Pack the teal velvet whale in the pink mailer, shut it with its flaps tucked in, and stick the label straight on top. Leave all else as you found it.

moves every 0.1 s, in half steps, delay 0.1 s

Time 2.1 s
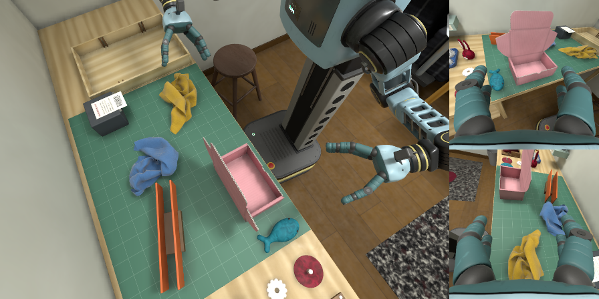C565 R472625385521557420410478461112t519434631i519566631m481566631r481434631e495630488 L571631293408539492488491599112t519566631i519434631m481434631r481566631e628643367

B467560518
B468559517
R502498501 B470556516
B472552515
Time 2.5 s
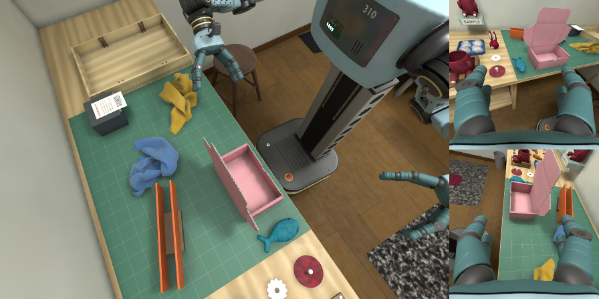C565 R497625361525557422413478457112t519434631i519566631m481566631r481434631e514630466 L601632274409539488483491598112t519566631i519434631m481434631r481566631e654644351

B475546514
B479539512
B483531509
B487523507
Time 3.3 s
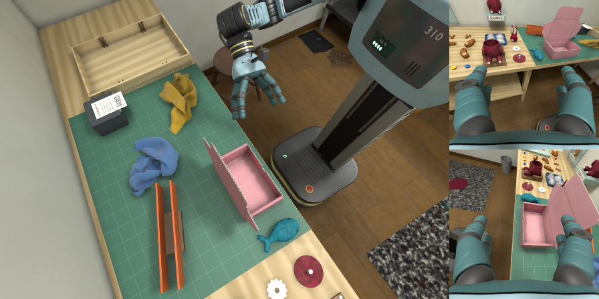C565 R521625340528557423415478452112t519434631i519566631m481566631r481434631e536630443 L629631259409539483478491597112t519566631i519434631m481434631r481566631e681644337

hold
hold
hold
hold
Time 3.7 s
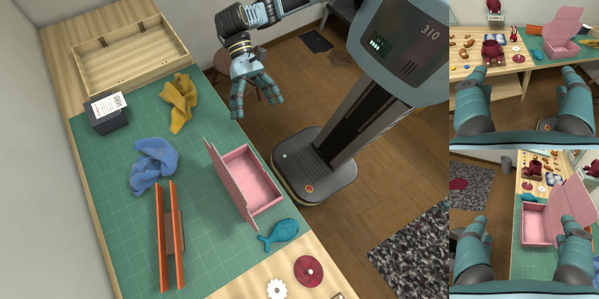C565 R520625341529557423415478452112t519434631i519566631m481566631r481434631e536630443 L629631259410539483478491597112t519566631i519434631m481434631r481566631e681644337

hold
R490502501503500499500t500502500i500498500m500498500r500502500 L473506498507502500500t500498500i500503500m500503500r500497500
R478506501507500500500t500512500i500488500m500488500r500512500 L441514494515506502500t500490500i500509500m500509500r500491500
R463512499513502501500 L402522489525510501500t500493502i500510503m500510503r500490503
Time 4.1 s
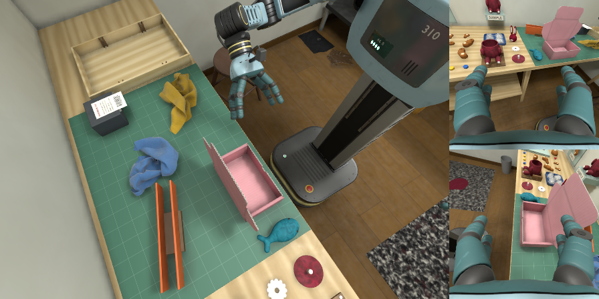C565 R520625341529557423415479452112t519435631i519565631m481565631r481435631e536630443 L627632259409539484478489597112t519565631i519435631m481435631r481565631e681644336

R450516499518502501500t500511500i500489500m500489500r500511500 L370528489531512499500t500497500i500503500m500503500r500497500
R438520499521502500500t500511499i500490499m500490499r500510499 L350528496534514494500t500497499i500503499m500503499r500497499
R429522498522502501500t500511500i500489500m500489500r500511500 L340526504532514489500t500498499i500501499m500501499r500499499
R424524500525504501500t500511500i500489500m500489500r500511500 L338522516528512484500t500497499i500503499m500503499r500498499
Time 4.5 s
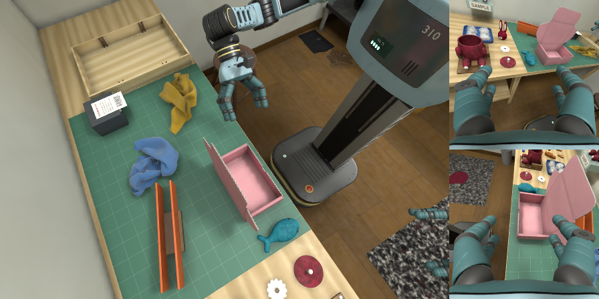C565 R511628341528564429414483451083t519451631i519550631m481550631r481450631e532627439 L606636257409542498485473595099t519557631i519442632m481442632r481558632e681646325

R422524499527504502500t500512500i500488500m500488500r500512500 L336520527522510478500t500494501i500509501m500509501r500491501e458512378
R421524500527504502500t500512500i500489500m500489500r500511500 L339520538516506472500t500485502i500522502m500522502r500478502e443508379
R421526500527504502500t500505500i500490500m500490500r500510500 L341522546509504468500t500497501i500504501m500504501r500496501
R421526500527504502500t500504500i500495500m500495500r500505500 L345528555499496462500t500504499i500494499m500494499r500506499
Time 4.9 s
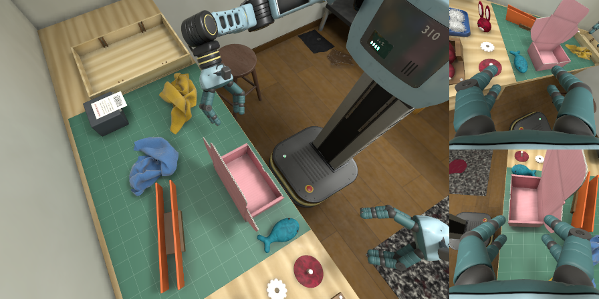C565 R498633340527574439414490450056t519465631i519538631m481538631r481462631e527622431 L579641261415552509487462592077t519548633i519455633m481455633r481545633e675649305

R423526501527504502500t500501500i500499500m500499500r500501500 L352538559487490458500r500511498
R428522500526504503500t500506499i500494499m500494499r500506499 L369554551471476458500
R434520501523504504500t500501500i500499500m500499500r500501500 L390564538456468460500
R446516501519502504500t500504499i500493499m500493499r500507499 L424560518452466472500t500501500
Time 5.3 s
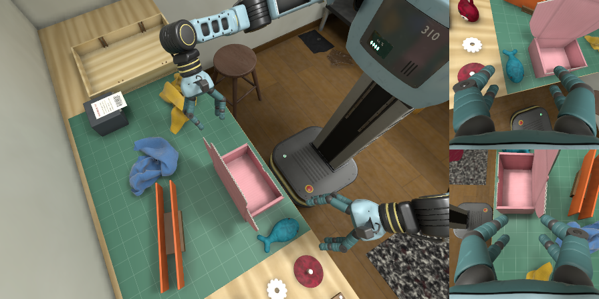C565 R485637340526583450413497451047t519469631i519532631m481532631r481468631e523615422 L555649269430571500473474592092t519554631i519446632m481446632r481554631e660648287

R461512503515502502500t500498500i500501500m500501500r500499500 L457548503453470484500
R478506501i500501500m500501500r500499500 L481528496467480493500
Ri500502500m500502500r500498500 L495514497
hold
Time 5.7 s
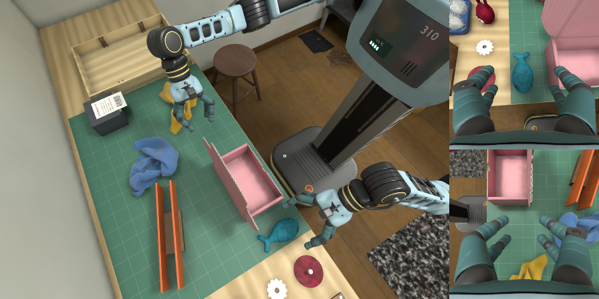C565 R479640340525586456413501451047t519468631i519532631m481532631r481468631e521609414 L547656269440575472457499590094t519555631i519445631m481445631r481555631e650648285

hold
R502500501
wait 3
R503498502 L503498502
R505498503
hold
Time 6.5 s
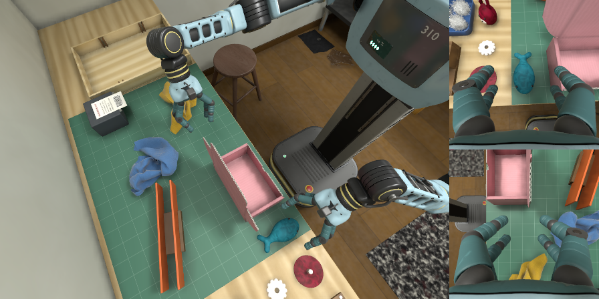C565 R479640340525587456412501452048t519468631i519532631m481532631r481468631e521609414 L547657269440574471456500590094t519555631i519445631m481445631r481555631e649649285

R503498502
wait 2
L492514498500496500500t500495500i500504500m500504500r500495500
L482532494500494500500
L475548492500492500500
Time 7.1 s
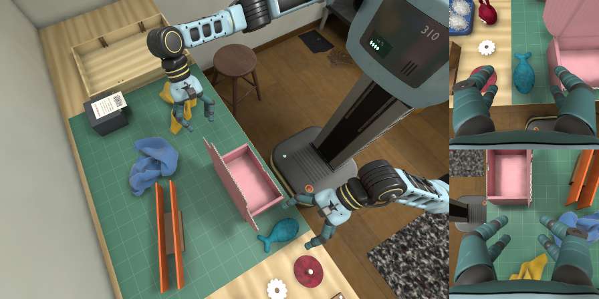C565 R479640340525587456412501452048t519468631i519532631m481532631r481468631e521609414 L547657269440575470456500590092t519554631i519446631m481446631r481554631e649649285

L471556490499492502500t500495500i500504500m500504500r500495500
L472556488499494502500t500495500i500504500m500504500r500495500
L474552489t500495500i500504500m500504500r500495500
L477548489t500495500i500504500m500504500r500495500
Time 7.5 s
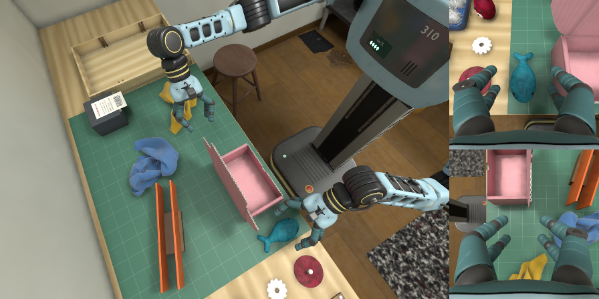C565 R479640340525587456412501452048t519468631i519532631m481532631r481468631e521609414 L542666268441574468452500588081t519548631i519450631m481450631r481548631e647650288

L478542490t500495500i500504500m500504500r500495500
L486530492t500495500i500504500m500504500r500495500
Lt500495500i500504500m500504500r500495500
Lt500495500i500504500m500504500r500495500
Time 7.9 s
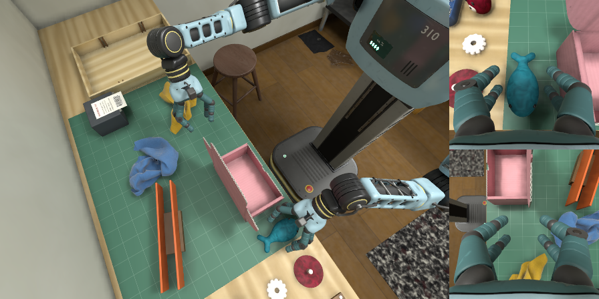C565 R479640340525587456412501452048t519468631i519532631m481532631r481468631e521609414 L538673266442574467452500587071t519542631i519454631m481454631r481543631e645651289

Lt500495500i500504500m500504500r500495500
Lt500495500i500504500m500504500r500495500
Lt500495500i500504500m500504500r500495500
Lt500495500i500505500m500505500r500495500
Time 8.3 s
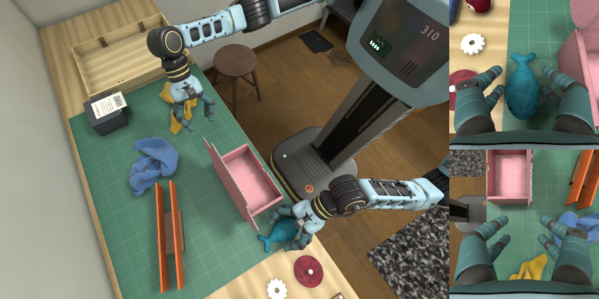C565 R479640340525587456412501452048t519468631i519532631m481532631r481468631e521609414 L538674265441574467452500588061t519536631i519459631m481459631r481538631e645651289

Lt500495500i500505500m500505500r500495500
Lt500495500i500505500m500505500r500495500
Lt500495500i500505500m500505500r500495500
Lt500495500i500505500m500505500r500495500
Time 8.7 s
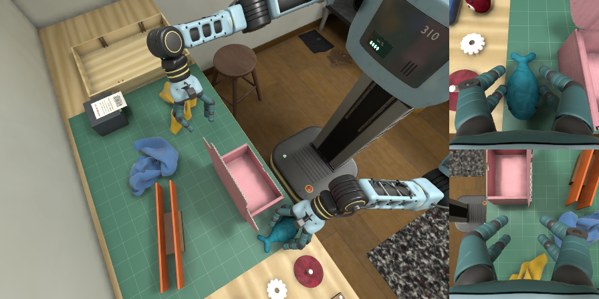C565 R479640340525587456412501452048t519468631i519532631m481532631r481468631e521609414 L538674265441574467452500587050t519530631i519464631m481463631r481533631e645651289

Lt500495500i500505500m500505500r500495500
Lt500495500i500505500m500505500r500495500
L502494501t500495500i500505500m500505500r500494500
L503472502500506500500t500495500i500505500m500505500r500494500
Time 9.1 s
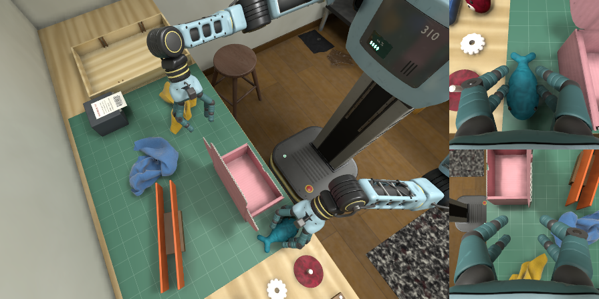C565 R479640340525587456412501452048t519468631i519532631m481532631r481468631e521609414 L538674265441574467452500587039t519524631i519469631m481466632r481529631e645651289

L505442503500514500500t500495500i500506500m500506500r500494500
L507408504500524500500t500495500i500506500r500494500e491476456
L506388506499534497500t500495499i500506499m500506499r500493499
L497390517499550497500t500495500i500506500m500506499r500493499
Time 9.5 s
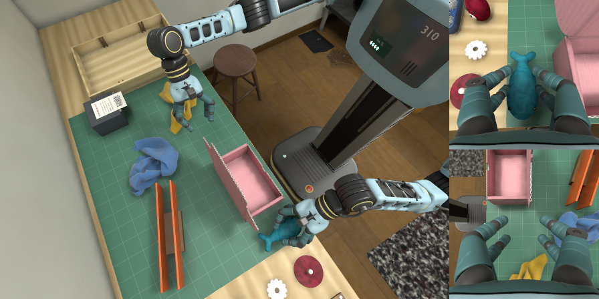C565 R479640340525587456412501452048t519468631i519532631m481532631r481468631e521609414 L539667266440574471457500590027t519518631i519475631m481470632r481525632e645650287

L486408531500566496500t500495500i500506500m500506499r500492499
L474436545499578497500t500496500i500505500m500506499
L467462553499584497500t500495500i500505500r500493499
L464480558499586497500t500495500i500505500m500506500r500493499
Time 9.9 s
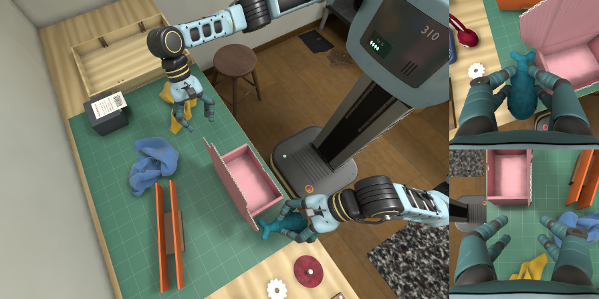C565 R479640340525587456412501452048t519468631i519532631m481532631r481468631e521609414 L537651270435576491488501599014t519512631i519481631m481471632r481522632e641644278

L460490560499586497500t500495500i500505500r500493499
L458494564499586497500t500495500i500505500r500493499
L455498566500586496500t500495500i500505500m500507499r500493499
L450506573500586496500t500495500i500505500m500508499r500492499
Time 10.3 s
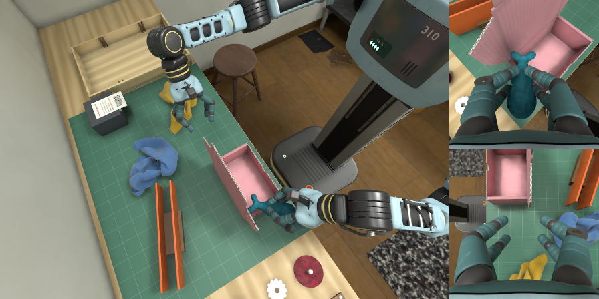C565 R479640340524587457412500452048t519468631i519532631m481532631r481468631e521609414 L530649280440577521535502594003t519506631i519487631m481472632r481519632e633639273

L446514577499582497500t500495500i500505500r500497499
L449518575501572498500i500506500m500503499
L458518564501558498500i500507500m500502499
L473512542500536500500i500508499
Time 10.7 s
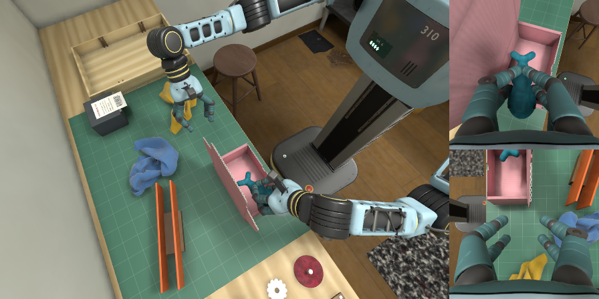C565 R479640340524587457412500452048t519468631i519532631m481532631r481468631e521609414 L522651292458579545573500568000t519502632i519490632m481474632r481519632e617634274

L487506522i500509498
Lt500495497i500508496m500507498r500493497
Lt500491496i500513494m500512497r500488496
Lt500488494i500517491m500517495r500483494
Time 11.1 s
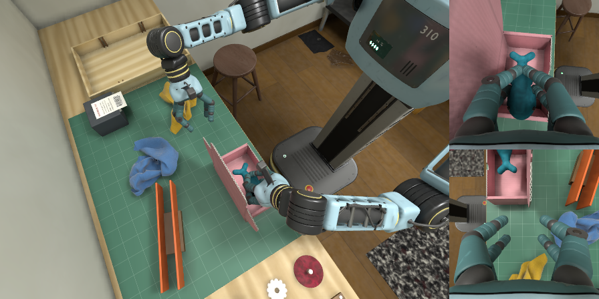C565 R479640340525587456412501452048t519468631i519532631m481532631r481468631e521609414 L518653298465579551583500556000t519503633i519491633m481472632r481519632e611632277

hold
Li500517491
hold
Lm500511497
L500510504
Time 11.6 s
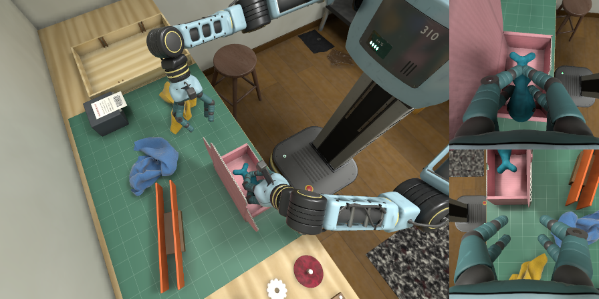C565 R479640340525587456412501452048t519468631i519532631m481532631r481468631e521609414 L518653298465579551583500556000t519502632i519492632m481478630r481513630e611632277

L491528511
L485546517
L484558519
L488562516498500499500
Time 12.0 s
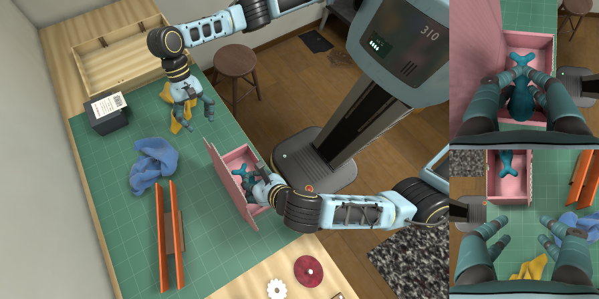C565 R479640340525587456412501452048t519468631i519532631m481532631r481468631e521609414 L517657299465578551583500556000t519502632i519492632m481479630r481513630e610633278

L492562514
L496560511
L497558510
L498544508
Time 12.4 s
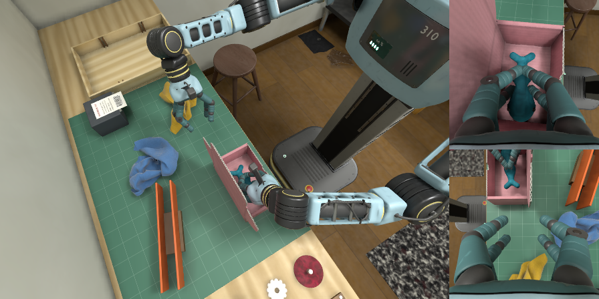C565 R479640340525587456412501452048t519468631i519532631m481532631r481468631e521609414 L515667301466579551583500556000t519502632i519492632m481479630r481513630e609635281

L500526504
hold
hold
hold
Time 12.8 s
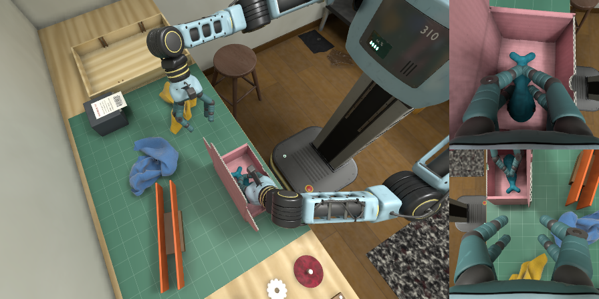C565 R479640340525587456412501452048t519468631i519532631m481532631r481468631e521609414 L514673302466579551583500556000t519502632i519492632m481479630r481513630e609636283

hold
Lt500493496i500513494m500508498r500492497
Lt500509500i500497498m500499500r500504500
L504496500t500526500i500479499m500489501r500518501
L505492499t500529500i500473499m500486501r500522501
L508474493i500476500m500487500r500520499
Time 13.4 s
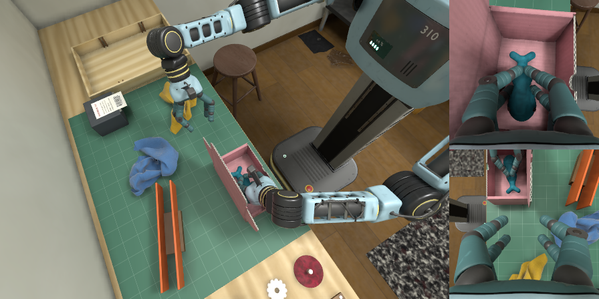C565 R479640340525587456412501452048t519468631i519532631m481532631r481468631e521609414 L514673302466579551583500556007t519511632i519488631m481474631r481520631e610636282

L510452487t500513499m500491500r500515499
L518428478m500497499r500506499
L525412466500502500500r500499500
L542414439498504499500m500502500
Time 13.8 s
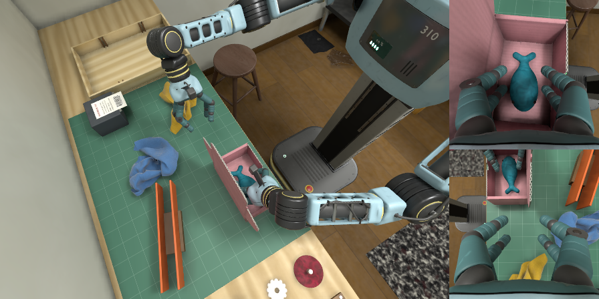C565 R479640340525587456412501452048t519468631i519532631m481532631r481468631e521609414 L516667300466579551583500556053t519535631i519465631m481462631r481539631e610635281

L559422414495504497500
L573434390494506494500
L580442378492506493500
L577446371491508492500
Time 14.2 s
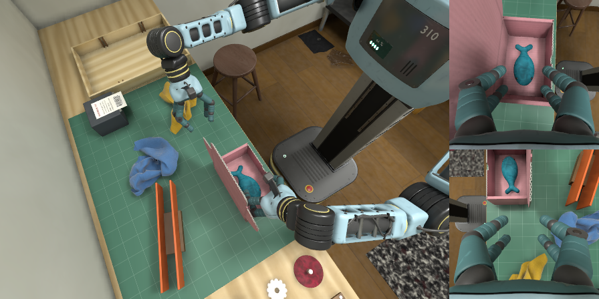C565 R479640340525587456412501452048t519468631i519532631m481532631r481468631e521609414 L524654288467581549584501555055t519536631i519464631m481464631r481537631e615631273

L567448370491508492500
L529450378491508492500
L487450391491508495500
L456458412491506495500
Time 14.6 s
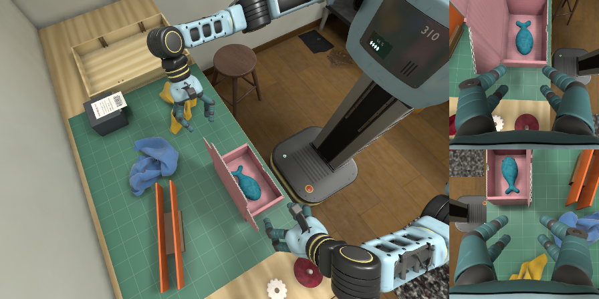C565 R479640340525587456412500452048t519468631i519532631m481532631r481468631e521609414 L534646267472584547586500551055t519536631i519464631m481464631r481537631e618624265

L446466434493504496500
L461478463
L480486483
L494494494496500500500
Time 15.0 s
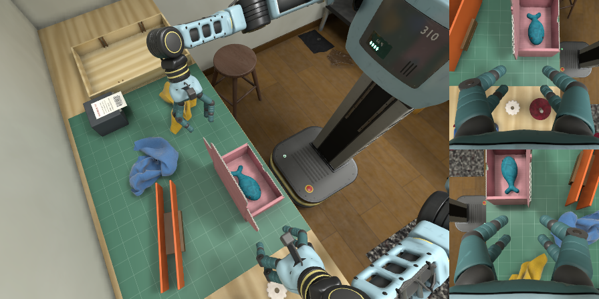C565 R479640340525587457412501452048t519468631i519532631m481532631r481468631e521609414 L527640255476586545588499548055t519536631i519464631m481464631r481537631e606611265

hold
hold
hold
R503504483t500505500i500495500m500495500r500505500 L489506515t500495500i500505500m500505500r500495500
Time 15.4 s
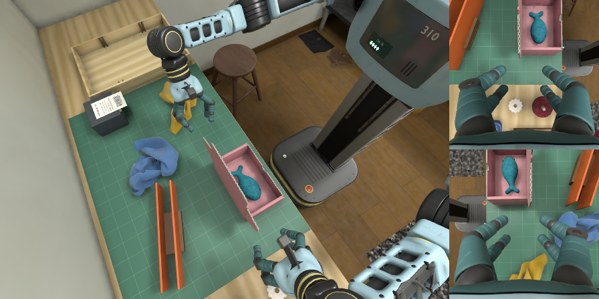C565 R479640340525587457412501452048t519468631i519532631m481532631r481468631e521609414 L526639254476587544588499548055t519536631i519464631m481464631r481537631e605610266

R506510466 L478510526
R511514449500498500500i500495500m500495500r500505500 L468514539500498500500t500495500i500505500m500505500r500495500
R515514442t500505500i500495500m500495500r500505500 L466514547t500495500i500505500m500505500r500495500
R523512441i500495500m500495500r500505500 L467512553t500495500i500505500m500505500r500495500
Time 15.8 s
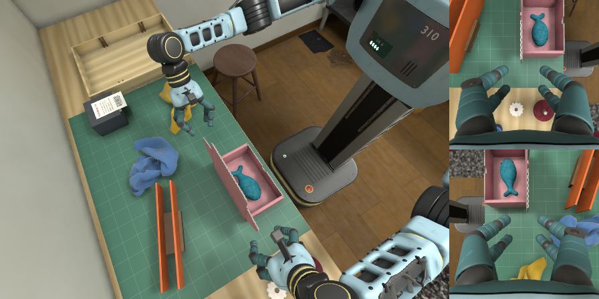C565 R479641336525587457413501451040t519472631i519528631m481528631r481472631e522609410 L523641257476587544587499548047t519531631i519468631m481468631r481533631e603610267

R528508444t500504500i500495500m500495500r500505500 L469510556t500494500i500505500m500505500r500495500
R530506448t500504500i500495500m500495500r500505500 L473506554t500494500i500506500m500505500r500495500
R529504454t500504500i500495500m500495500r500505500 L475504550t500494500i500506500m500505500r500495500
R521502468t500504500i500495500m500495500r500505500 L484502535t500494500i500506500m500505500r500495500
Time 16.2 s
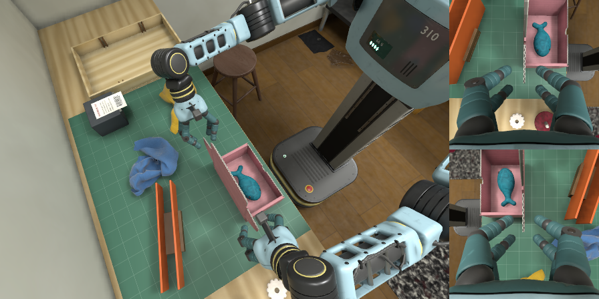C565 R483643326525587457413501451029t519477631i519523631m481523631r481477631e523608403 L517643265476587544587499549035t519525631i519474631m481473631r481527631e600611271

R515502483t500504500i500495500m500495500r500505500 Lt500494500i500506500m500505500r500495500
Rt500504500i500495500m500495500r500505500 Lt500494500i500506500m500505500r500495500
Rt500504500i500495500m500495500r500505500 Lt500494500i500506500m500505500r500495500
Rt500504500i500495500m500495500r500505500 L502498504t500494500i500506500m500505500r500495500
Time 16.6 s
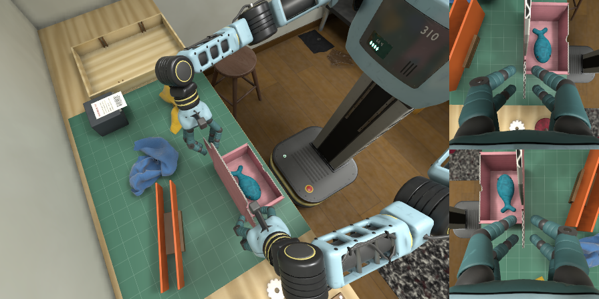C565 R485644322525587457413501451019t519482631i519517631m481517631r481483631e524609401 L515643269476587544587499549021t519518631i519481631m481479631r481522631e599612272

Rt500504500i500495500m500495500r500505500 Lt500494500i500506500m500505500r500495500
Rt500504500i500495500m500495500r500505500 Lt500494500i500506500m500505500r500495500
Rt500504500i500495500m500495500r500505500 Lt500494500i500506500m500505500r500495500
Rt500504500i500495500m500495500r500505500 Lt500494500i500506500m500505500r500495500
